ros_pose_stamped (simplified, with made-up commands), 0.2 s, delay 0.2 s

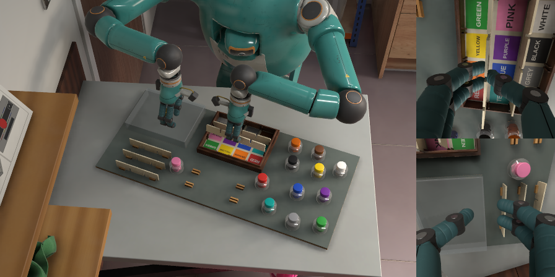R 488 -43 147, 7 1 -100, 99 7 7, 29, tips 0 -24 145, 12 22 146, -12 22 146. L 425 133 84, 11 -4 -99, -99 -6 -11, 0, tips 0 8 145, 12 -6 146, -12 -6 146. Base. Camera 1479 630 1577, -53 -30 -79, -45 89 -3
right_pose: {position: {x: 0.4881, y: -0.0432, z: 0.1467}, orientation: {x: 0.682, y: 0.730, z: 0.028, w: 0.025}}
right_gripper: {position: 0.0289}
right_thumb: {thumb_x: 0.0000, thumb_y: -0.0237, thumb_z: 0.1451}
right_index: {index_x: 0.0115, index_y: 0.0223, index_z: 0.1462}
right_middle: {middle_x: -0.0115, middle_y: 0.0223, middle_z: 0.1462}
left_pose: {position: {x: 0.4251, y: 0.1327, z: 0.0838}, orientation: {x: -0.728, y: 0.683, z: -0.055, w: 0.024}}
left_gripper: {position: 0.0000}
left_thumb: {thumb_x: 0.0000, thumb_y: 0.0076, thumb_z: 0.1445}
left_index: {index_x: 0.0115, index_y: -0.0057, index_z: 0.1464}
left_middle: {middle_x: -0.0115, middle_y: -0.0057, middle_z: 0.1464}
base: {forward: 0.0000, left: 0.0000, turn_left: 0.000}

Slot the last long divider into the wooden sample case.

right_pose: {position: {x: 0.4884, y: -0.0433, z: 0.1465}, orientation: {x: 0.682, y: 0.730, z: 0.027, w: 0.026}}
right_gripper: {position: 0.0295}
right_thumb: {thumb_x: 0.0000, thumb_y: -0.0240, thumb_z: 0.1452}
right_index: {index_x: 0.0115, index_y: 0.0233, index_z: 0.1461}
right_middle: {middle_x: -0.0115, middle_y: 0.0233, middle_z: 0.1461}
left_pose: {position: {x: 0.4225, y: 0.1323, z: 0.0749}, orientation: {x: -0.728, y: 0.684, z: -0.053, w: 0.022}}
left_thumb: {thumb_x: 0.0000, thumb_y: -0.0195, thumb_z: 0.1268}
left_index: {index_x: 0.0115, index_y: 0.0175, index_z: 0.1332}
left_middle: {middle_x: -0.0115, middle_y: 0.0175, middle_z: 0.1332}
base: {forward: 0.0000, left: -0.0002, turn_left: 0.000}
